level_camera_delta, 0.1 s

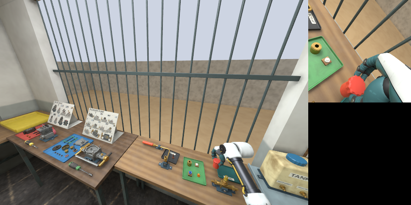R 415 597 501, 1 100 0, -7 0 100, 34, tips 15 21 124, 25 71 125, 7 70 125, -10 41 57, -21 40 52. Base. Camera 735, 0 35 94, 100 0 0

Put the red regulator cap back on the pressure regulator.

R505478478500458501485t502523493i498488497m500488496r500500500l500500500 B500500500
